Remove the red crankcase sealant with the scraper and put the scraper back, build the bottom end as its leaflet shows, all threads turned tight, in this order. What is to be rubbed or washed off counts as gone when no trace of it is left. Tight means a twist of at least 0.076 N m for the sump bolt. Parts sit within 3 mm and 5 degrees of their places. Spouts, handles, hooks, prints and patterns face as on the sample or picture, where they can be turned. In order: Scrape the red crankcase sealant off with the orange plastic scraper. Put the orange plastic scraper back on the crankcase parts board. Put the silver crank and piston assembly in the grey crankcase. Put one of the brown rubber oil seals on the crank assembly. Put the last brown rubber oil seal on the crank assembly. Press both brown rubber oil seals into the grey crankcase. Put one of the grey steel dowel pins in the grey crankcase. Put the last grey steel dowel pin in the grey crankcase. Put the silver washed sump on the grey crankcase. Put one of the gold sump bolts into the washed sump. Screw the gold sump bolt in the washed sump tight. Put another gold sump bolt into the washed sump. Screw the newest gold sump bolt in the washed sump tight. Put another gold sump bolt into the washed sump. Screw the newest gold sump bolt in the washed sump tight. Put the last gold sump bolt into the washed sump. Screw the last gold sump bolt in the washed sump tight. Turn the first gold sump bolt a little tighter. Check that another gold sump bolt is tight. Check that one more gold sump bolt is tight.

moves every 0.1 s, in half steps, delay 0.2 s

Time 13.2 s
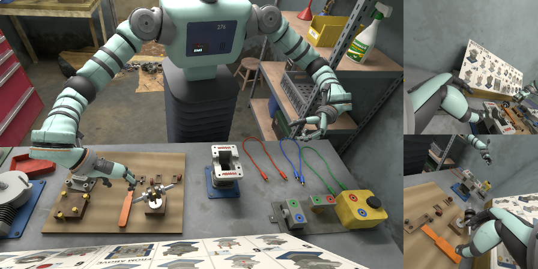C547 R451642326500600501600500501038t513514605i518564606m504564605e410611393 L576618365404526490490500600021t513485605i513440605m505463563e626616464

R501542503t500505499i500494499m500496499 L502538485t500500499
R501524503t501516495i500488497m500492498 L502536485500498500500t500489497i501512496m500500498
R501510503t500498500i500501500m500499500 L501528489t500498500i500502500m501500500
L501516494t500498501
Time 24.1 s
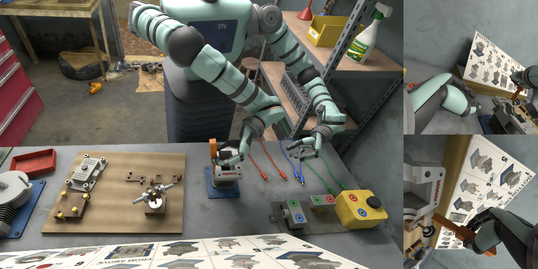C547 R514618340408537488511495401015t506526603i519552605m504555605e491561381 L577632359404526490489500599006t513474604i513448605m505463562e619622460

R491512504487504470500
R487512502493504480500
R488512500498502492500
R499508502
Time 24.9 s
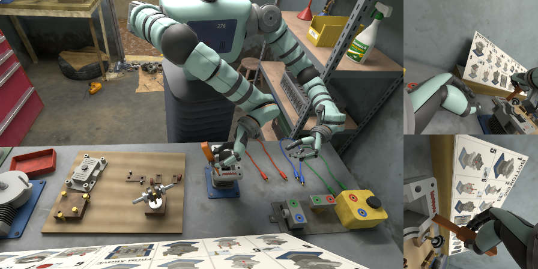C547 R516621340416552487506485401014t503527602i518552605m503555606e489560380 L576631360404526490489500599006t513474604i513448605m505463562e619622460

R533512507
R530512508
R527508508
R523502508
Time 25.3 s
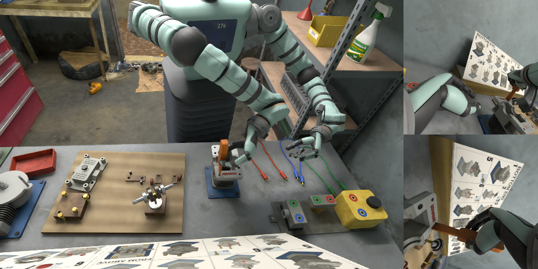C547 R523621341415551487506485401014t501527602i518552605m504556605e495563383 L577632359404526490489500599006t513474604i513448605m505463562e619622460

R515492506
R492486502
R467484502
R445492499
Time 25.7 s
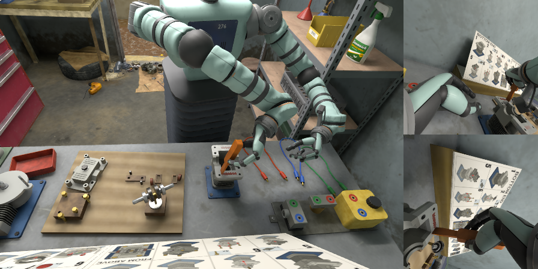C547 R524619341416552487507486401014t502527602i519551605m504556606e496563384 L577632359404526490489500599006t513474604i513448605m505463562e619622460

R437502497e453486474
R452510496e462502479
R470514497
R488510500
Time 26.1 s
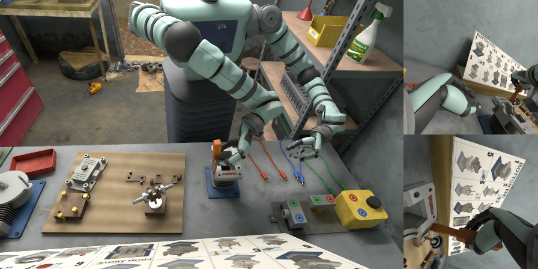C547 R514621340416552487507486401014t502527602i519551605m504556606e487559379 L576632359404526490489500599006t513474604i513448605m505463562e620623460

R503506504
R515500506
R522498506
R526498503
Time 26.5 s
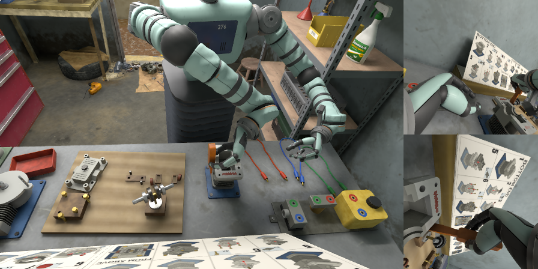C547 R515622341416552487506486401014t502527602i519551605m504556606e488560379 L577632359404526490489500599006t513474604i513448605m505463562e620623460

R526498503
R527496506
R528496507
R527490506
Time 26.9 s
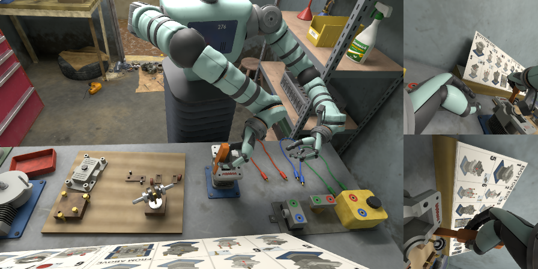C547 R521623341415552488506486401014t502527602i519551605m504556605e493563382 L577632359404526490489500599006t513474604i513448605m505463562e620623460

R527486506
R524478511
R521470516
R514472519i498479490
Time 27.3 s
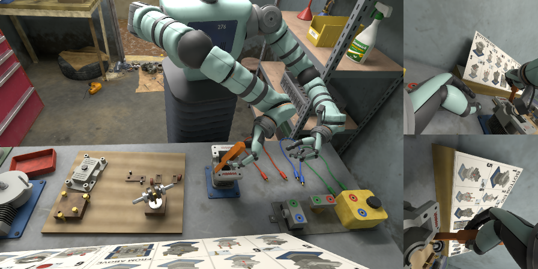C547 R528619343415552487506486401014t502527602i519551605m504556606e498564385 L577632359404526490489500599006t513474604i513448605m505463562e620623460

R506478522
R498486515
hold
R497496501
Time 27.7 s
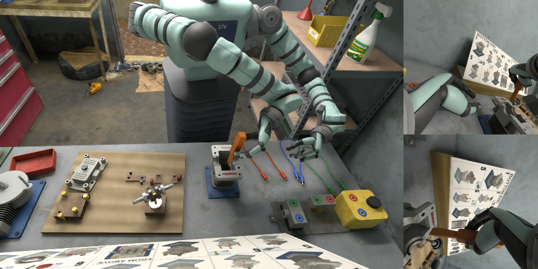C547 R529616346416552487507486401014t502527602i518551605m504556606e500560387 L577632359404526490489500599006t513474604i513448605m505463562e620623460

hold
R495498502499500497500
R485498498498500487500
R473498494498502476500
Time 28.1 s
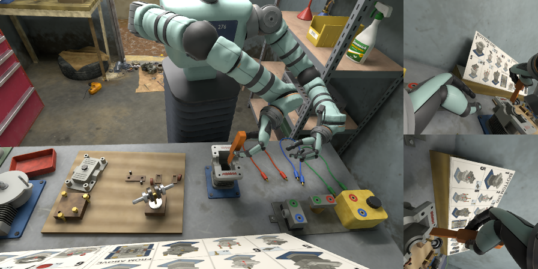C547 R529616346416553487506486401014t502527602i518551605m504556606e499560387 L577632359404526490489500599006t513474604i513448605m505463562e620623460

R457500490496504461500e429480458
R446502486494506449500
R441504483495506444500
R443504484496506445500
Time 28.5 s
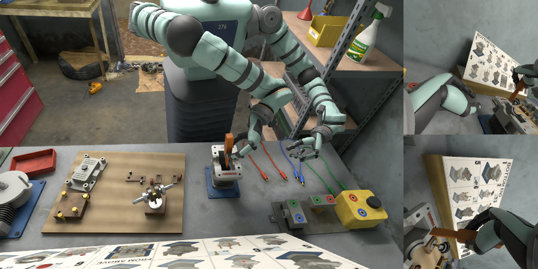C547 R520617343438577487498482402014t502527602i518551605m504556606e484554379 L577632359404526490489500599006t513474604i513448605m505463562e620623460

R451508489498506455500
R463514493497504469500
R472520496
R480520498
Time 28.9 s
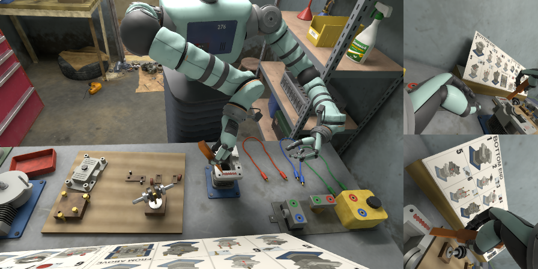C547 R512621340463592486490481402014t502527602i518551605m504556606e464553373 L576632359404526490489500599006t513474604i513448605m505463562e620623460

R488516500500500500500
R497510501
R508504502
R520502505
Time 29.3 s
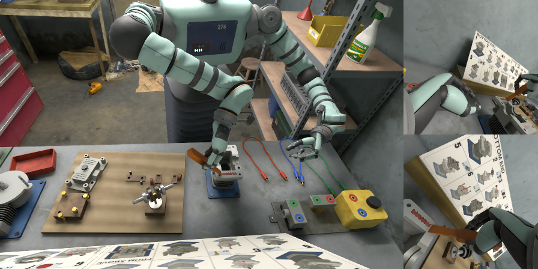C547 R510624339463592486489481402014t501527602i518551605m504556606e461555372 L577632359404526490489500599006t513474604i513448605m505463562e620623460

R527500506
R529498505
R529500505
R528500504
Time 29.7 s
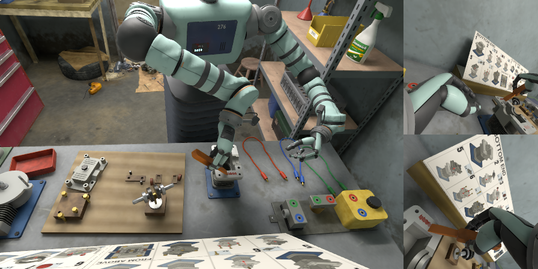C547 R516624340463592486489481402014t501527602i518551605m504556606e466556372 L577632359404526490489500599006t513474604i513448605m505463562e620623460

R528496504
R527492506
R520482505i499480491m500483492
R508476502
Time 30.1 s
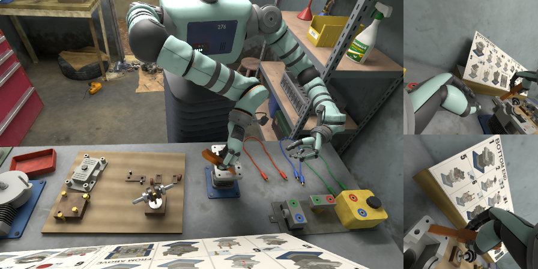C547 R522624341463592486489481402014t501527602i518551605m504556606e472556373 L577632359404526490489500599006t513474604i513448605m505463562e620623460

R479478500
R451482498
R442488497e449498490
R451494498e458500493
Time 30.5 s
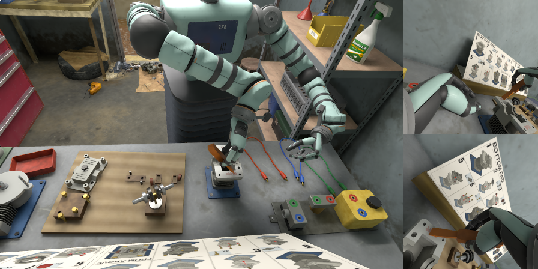C547 R519620340463592486490481402014t501527602i517551605m505556606e468553373 L577632359404526490489500599006t513474604i513448605m505463562e620623460

R471496498e477502496
Re492504498
hold
hold
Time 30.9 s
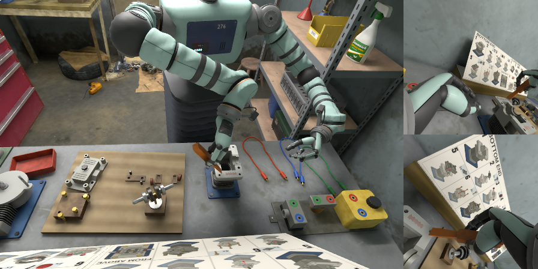C547 R512620340463592486490481402014t501527602i517551605m505556606e462553372 L576632359404526490489500599006t513474604i513448605m505463562e620623460

hold
hold
R495504502500504500500
R492512502498508499500
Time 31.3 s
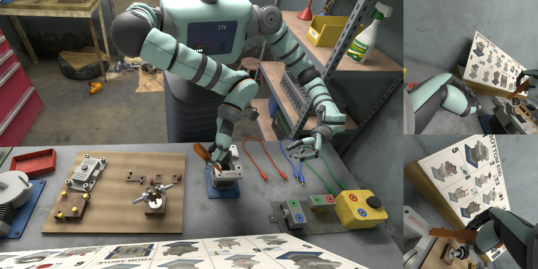C547 R512619340463592486490481402014t501527602i517551605m505556606e462553372 L577632359404526490489500599006t513474604i513448605m505463562e620623460

R490518501498508499500
R487518499500506500500
R486516501
R490512501
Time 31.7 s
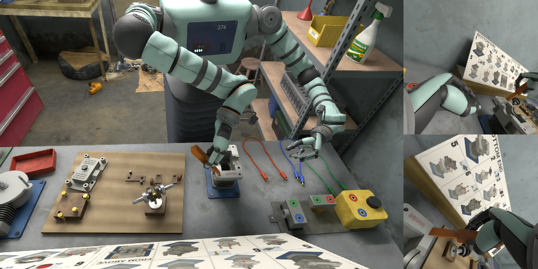C547 R510624339462592488484481403014t501527602i517551605m505556606e463554372 L577632359404526490489500599006t513474604i513448605m505463562e620623460

R503506502
R517502503
R525500505500500500500
R528500504
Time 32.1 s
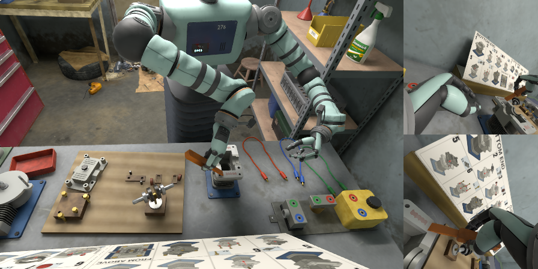C547 R511625340463592488484481403014t501527602i517551605m505555606e464556372 L576632359404526490489500599006t513474604i513448605m505463562e620623460

R528500504m499483491
R527500506
R527498506
R528494504
